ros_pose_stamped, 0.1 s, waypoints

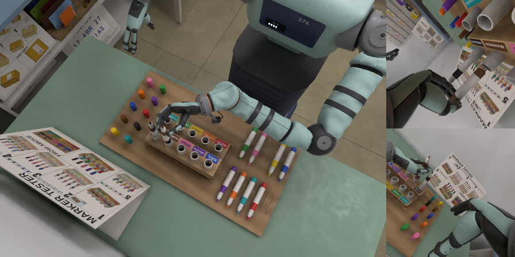R 397 -340 256, 0 0 -100, 100 0 0, 81, tips 13 -10 103, 18 89 104, 3 90 105. L 579 -139 191, 100 0 -2, 0 100 0, 14, tips 13 -26 104, 18 -53 105, 4 -52 105. Base. Camera 747 77 922, -28 -20 -94, -54 84 -2
right_pose: {position: {x: 0.3973, y: -0.3397, z: 0.2560}, orientation: {x: -0.707, y: -0.707, z: -0.001, w: 0.002}}
right_gripper: {position: 0.0806}
right_thumb: {thumb_x: 0.0126, thumb_y: -0.0103, thumb_z: 0.1033}
right_index: {index_x: 0.0178, index_y: 0.0890, index_z: 0.1043}
right_middle: {middle_x: 0.0034, middle_y: 0.0896, middle_z: 0.1053}
left_pose: {position: {x: 0.5790, y: -0.1391, z: 0.1905}, orientation: {x: -0.003, y: 0.715, z: 0.000, w: 0.699}}
left_gripper: {position: 0.0137}
left_thumb: {thumb_x: 0.0131, thumb_y: -0.0261, thumb_z: 0.1043}
left_index: {index_x: 0.0177, index_y: -0.0525, index_z: 0.1051}
left_middle: {middle_x: 0.0039, middle_y: -0.0523, middle_z: 0.1054}
base: {forward: 0.0000, left: 0.0000, turn_left: 0.000}

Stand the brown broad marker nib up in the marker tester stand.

right_pose: {position: {x: 0.3972, y: -0.3388, z: 0.2563}, orientation: {x: -0.707, y: -0.707, z: -0.001, w: 0.001}}
left_pose: {position: {x: 0.5787, y: -0.1401, z: 0.1901}, orientation: {x: -0.003, y: 0.715, z: 0.000, w: 0.699}}
left_gripper: {position: 0.0009}
left_thumb: {thumb_x: 0.0136, thumb_y: -0.0344, thumb_z: 0.1024}
left_index: {index_x: 0.0175, index_y: -0.0484, index_z: 0.1040}
left_middle: {middle_x: 0.0031, middle_y: -0.0483, middle_z: 0.1037}
